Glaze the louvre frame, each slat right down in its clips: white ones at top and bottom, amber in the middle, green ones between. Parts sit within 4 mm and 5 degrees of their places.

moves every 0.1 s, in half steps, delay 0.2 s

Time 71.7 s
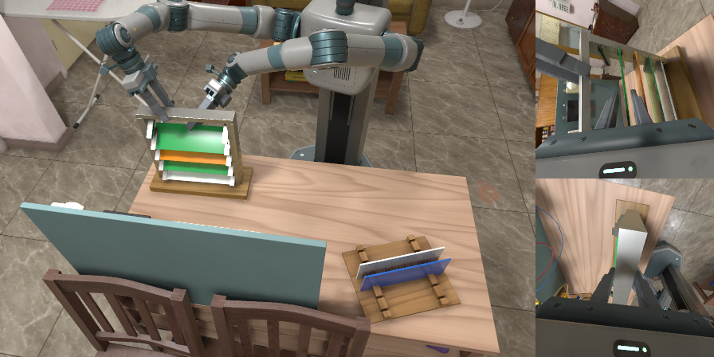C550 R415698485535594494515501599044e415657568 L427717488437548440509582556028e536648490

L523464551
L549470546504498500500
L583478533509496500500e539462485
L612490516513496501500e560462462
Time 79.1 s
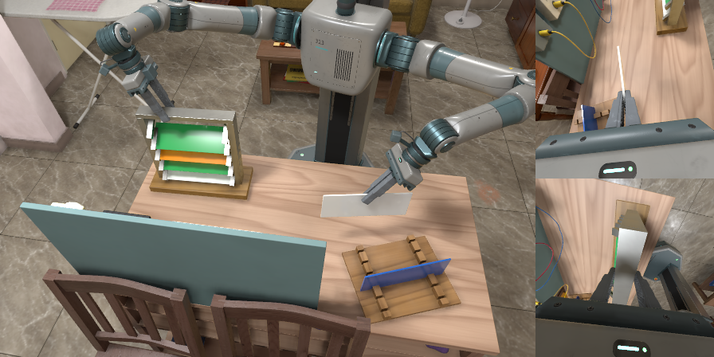C550 R415698485534594494514501599044e414657568 L558726420440579488498514599004e675672466

L425458608488518503500
L425460608486518504500e459458486
L425458606486516504500e450450485
L425458606486516504500e443446484
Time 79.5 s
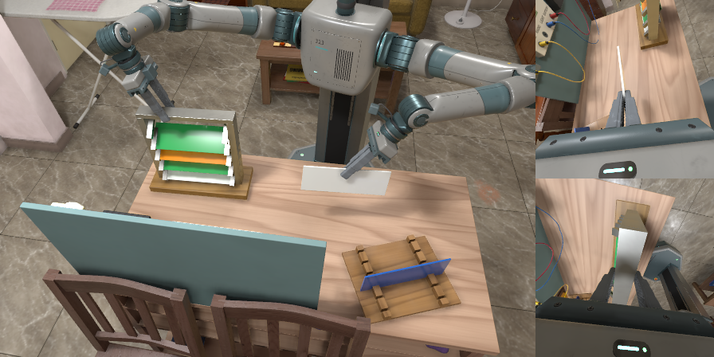C550 R415698485534594494514501599044e414657568 L545720439437577489508521597004e671666464

L425458606486516504500e434444484
L421458603485516505500e423440484
L420460601485514505500e413436486
L417460598485514505500e401434489
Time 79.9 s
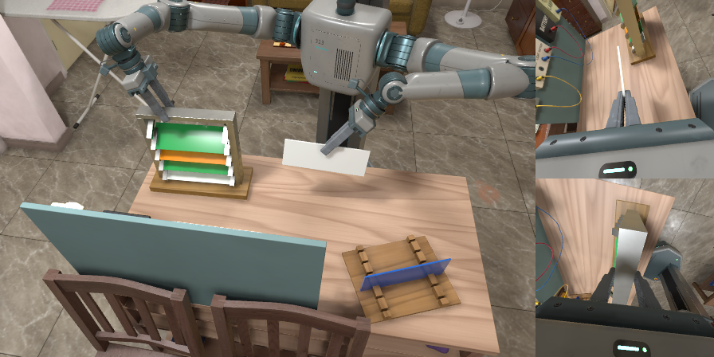C550 R415698485534594494514501599044e414657568 L532713457434574488516530594004e662657462

L413460596484512503500e387430493
L409462591482510504500e377430498
L406462588480508504500e365432506
L401466583480506504500e356436511
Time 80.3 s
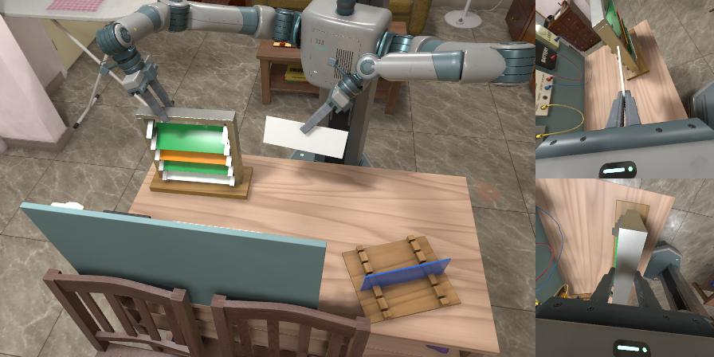C550 R415698485534594494514501599044e414657568 L517706474432572486523539589004e645644460

L397468579480504504500e350440521
L394468571478502505500e348442533
L390468567477500503500e344448543
L390470562477498503500e344454554
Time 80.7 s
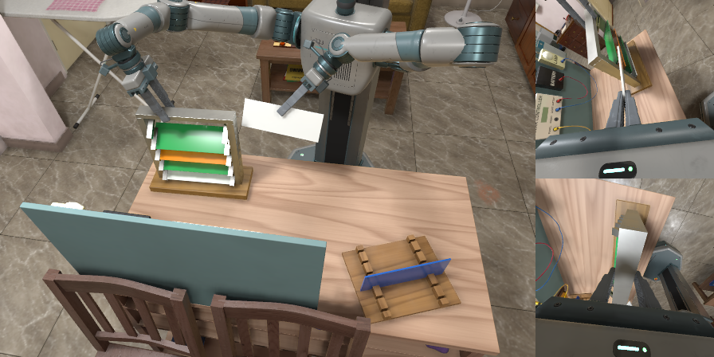C550 R415698485534594494514501599044e414657568 L499701488430568479524550583004e620632462

L385472556477496503500e347460564
L384474549478494505500e353468574
L382474544478492505500e359476581
L380474540478492505500e365484586
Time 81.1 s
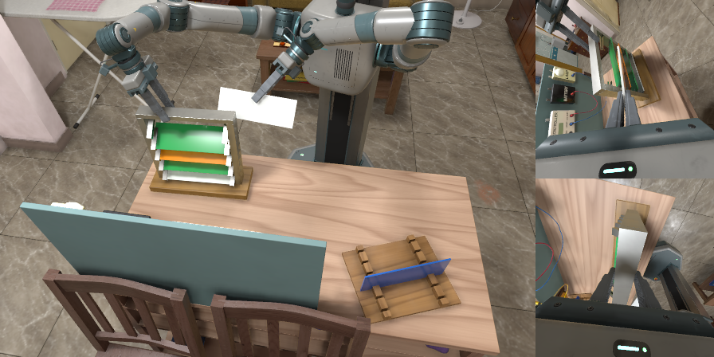C550 R415698485534594494514501599044e414657568 L479696499430564469522561576004e593622471

L378476535477490503500e369494589
L377478529476490504500e374502591
L376482522476488504500e380512590
L380484516478488505500e390522586
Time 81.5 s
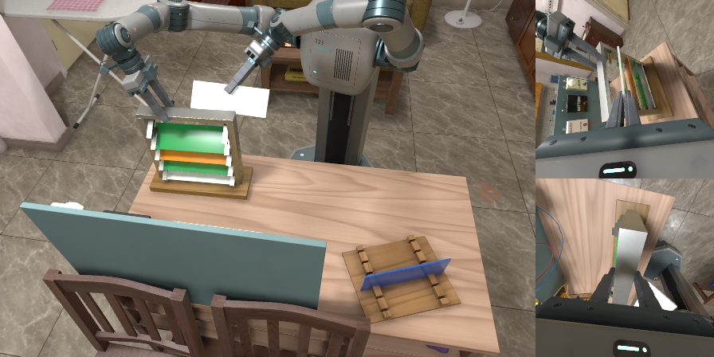C550 R415698485534594494514501599044e415657568 L457692506431558457517571568004e568618487

L391490507480490504500e402538565
L408496495484492503500e417558530
L435504483488494503500e438568495
L462508478493496503500e459564472
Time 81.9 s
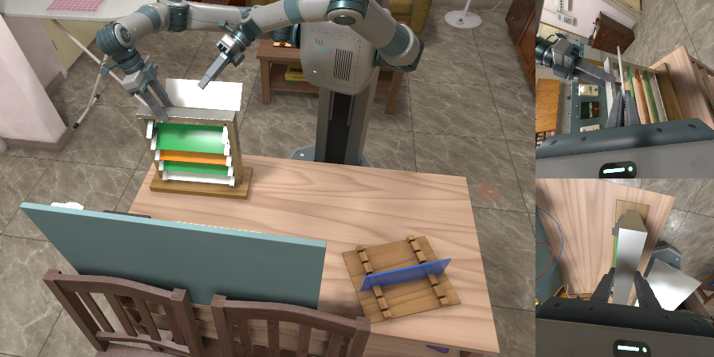C550 R415698485534594494514501599044e415657568 L436691509433550445511579560004e548621502

L485506481e479544472
hold
hold
L502496499
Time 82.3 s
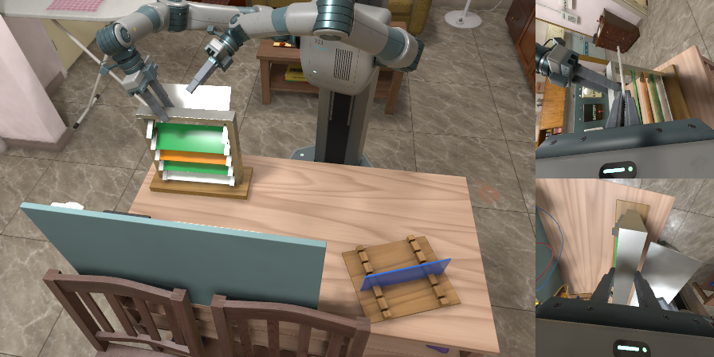C550 R415698485534594494514501599044e415657568 L429692506434548442509582557004e540631501

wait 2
L502496499498500501500
L504500494
L504504485
L503508477
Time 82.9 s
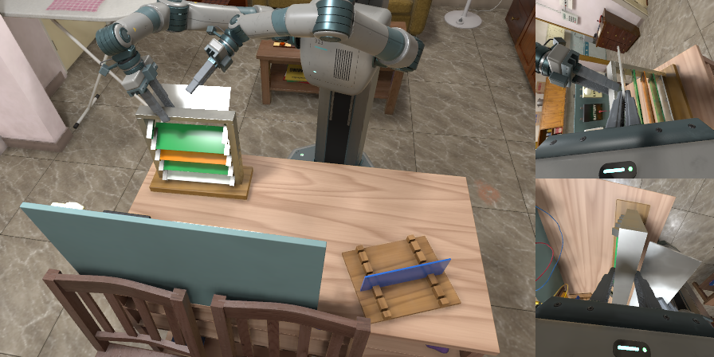C550 R415698485535594494514501599044e415657568 L429692506434547442509582557004e540632500

L501510473498500501500
L499512472
L499516472
L497518469
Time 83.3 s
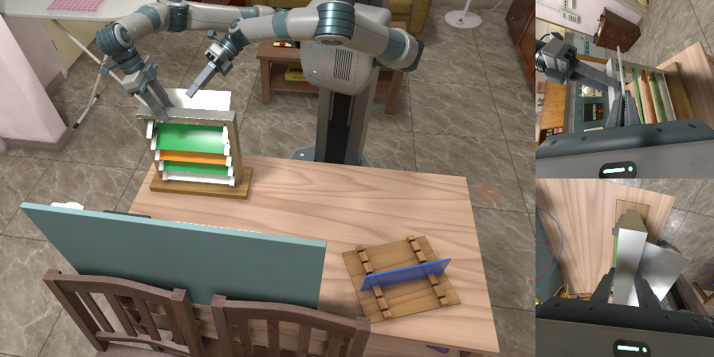C550 R415698485535594494514501599044e415657568 L429694502434547442509582556004e540633498

L496524462
L494532448
L493536444
L492538442
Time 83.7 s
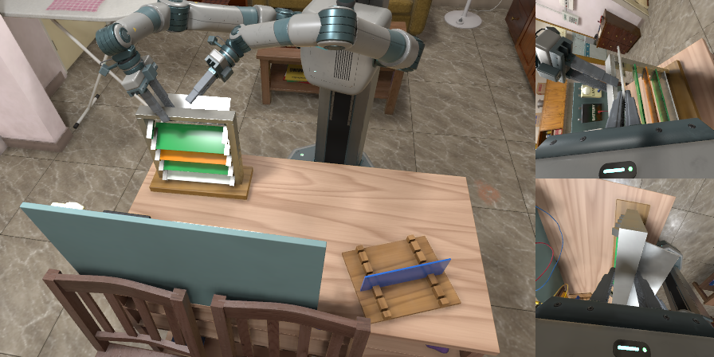C550 R415698485535594494514501599044e415657567 L428697498433546443509582556004e541636494

L492536442
L493536444
L493534446e495526485
L495528454e495520489
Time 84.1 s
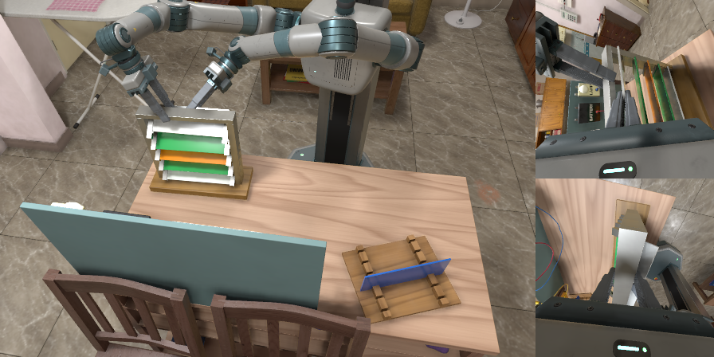C550 R415698485535594494514501599044e415657567 L427703490433546443509582556004e541640490

L495524460
L496520467
L497512477
L498506486
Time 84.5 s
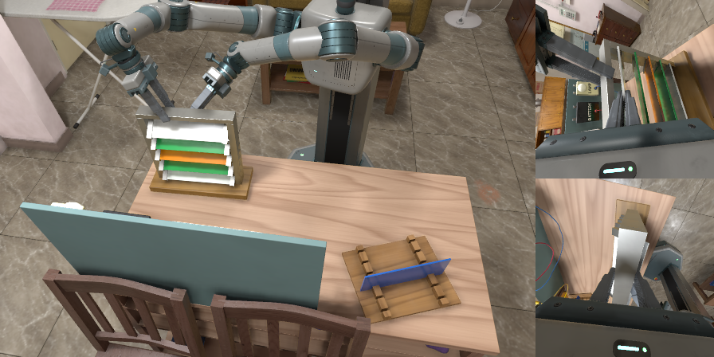C550 R415698485534594494515501599044e415657567 L427705487433547442509582556004e541642488

L500500496
L501496502
L502492504
L502492505
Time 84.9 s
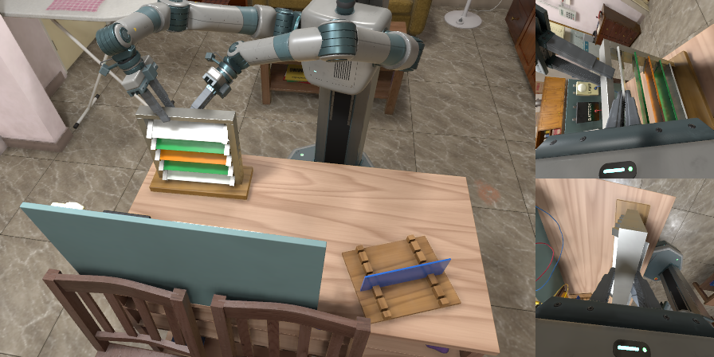C550 R415698485534594494515501599044e415657567 L427705487433547442509582556004e541642488

hold
hold
R499504503501500502500
R500498504500500500500
R500496504
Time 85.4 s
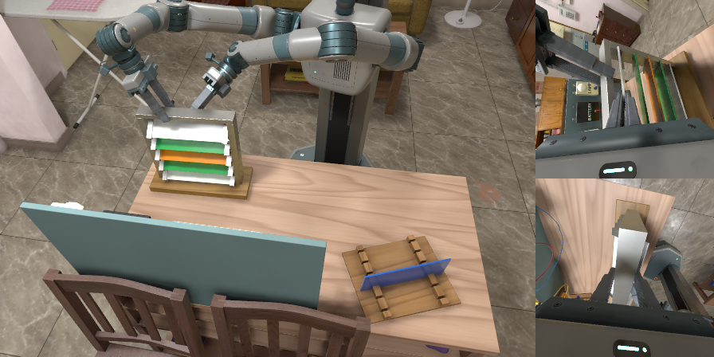C550 R415698485535594494515501599044e414657568 L427705487433547442509582556004e541641489

R500496504500500500510 L502494504500498500510
L502494504500498500509
hold
hold
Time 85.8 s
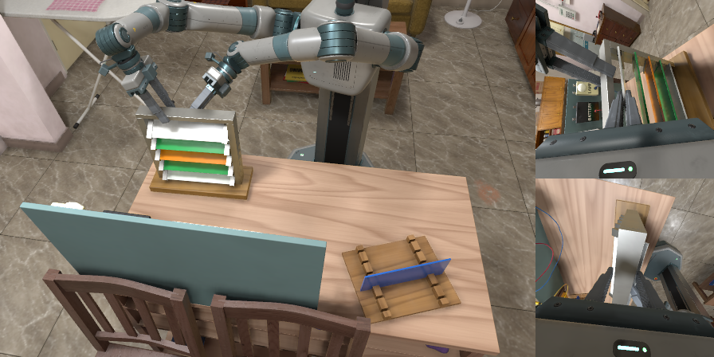C550 R415698485535594494515501599054e414657568 L427704487433547442508582557014e541641489

R504496500 L506498504
R501482502 L507488515
R496464502500500500516 L508476533
R493444503 L511458559
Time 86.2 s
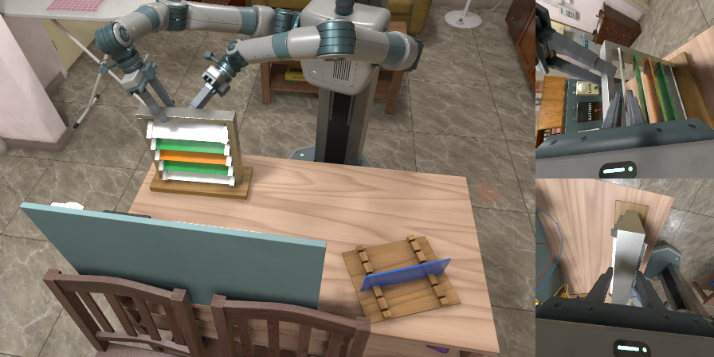C550 R415697485535594494515500599054e414657568 L427704488434547441508582557013e541641489

R491434504 L514446577500500500537e492464545
R489430505 L516444580
R489432505 L515448572
R493444503 L511460559
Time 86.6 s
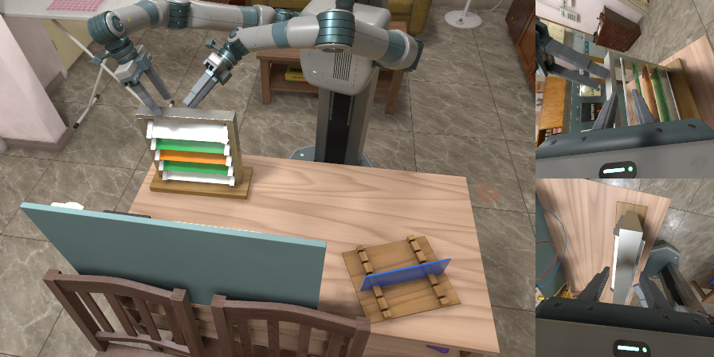C550 R413688486535593494515501599070e417653566 L428697498434547442508582557049e541636494

R496458502 L509470540
R499476503 L505482522
hold
hold
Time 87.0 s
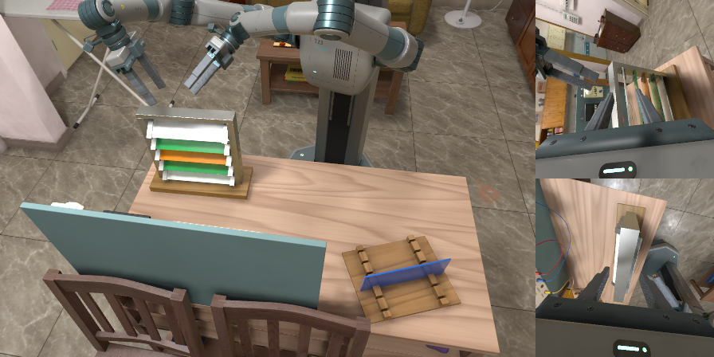C550 R411679486535593494515501599070e421649561 L430690507434547441508582557050e540631500

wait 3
L504498500
R506498499 L507498501
L509498500
R506496499
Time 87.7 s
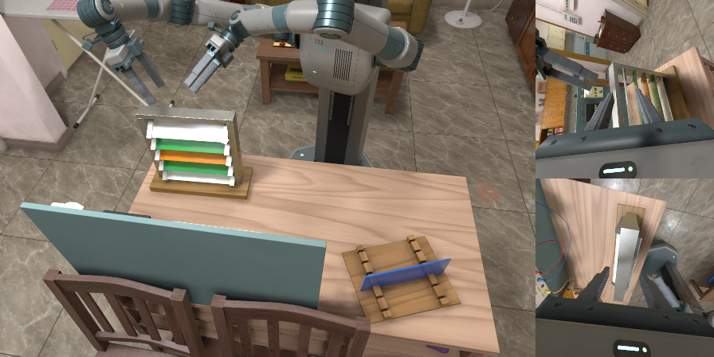C550 R411678486535594494515500599070e422648561 L430690508434547442508582557050e540630501

hold
hold
hold
hold
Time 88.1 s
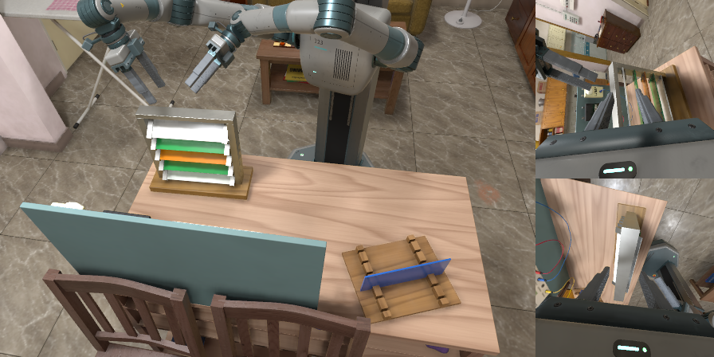C550 R411678486535594494515500599070e422648560 L430690508434547442508582557050e541630501

hold
hold
hold
hold
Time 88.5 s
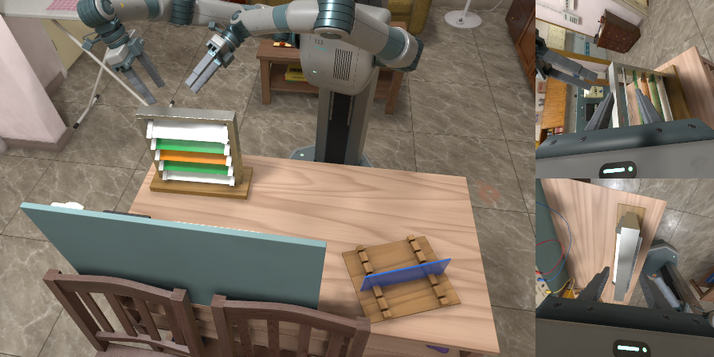C550 R411678486535594494515500599070e422648560 L430690508434547442508582557050e541630501

hold
hold
hold
hold
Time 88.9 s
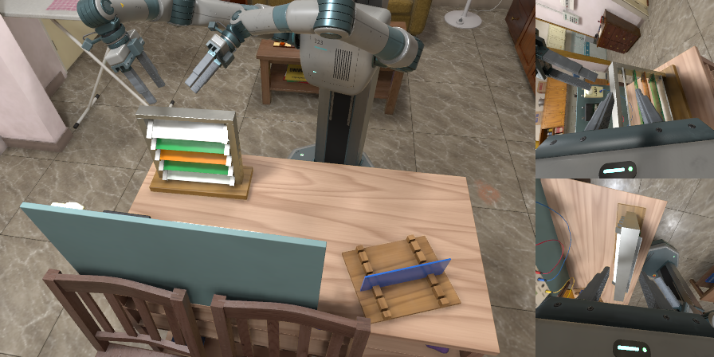C550 R411678486535594494515500599070e422648560 L430690508434547442508582557050e541630501

done
